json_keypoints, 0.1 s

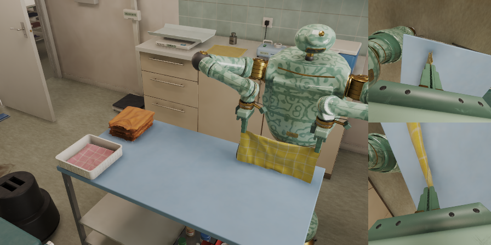R 377 -186 179, 4 0 -100, 100 0 4, 2. L 377 143 179, 3 -1 -100, 100 0 3, 2. Base. Camera 1611 196 1001, -74 -42 -52, -49 87 -2
{"right": {"points": [372.7, -186.1, 299.1, 366.0, -185.9, 178.8, 387.9, -185.9, 179.6]}, "left": {"points": [373.8, 143.4, 298.7, 388.0, 142.7, 179.0, 366.1, 142.6, 178.4]}, "base": [0.0, 0.0, 0.000]}

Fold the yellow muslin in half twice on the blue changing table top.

{"right": {"points": [384.2, -187.2, 284.7, 377.1, -186.5, 164.5, 397.0, -186.7, 165.0]}, "left": {"points": [385.7, 143.8, 284.3, 397.9, 142.6, 164.5, 378.0, 142.5, 164.1]}}
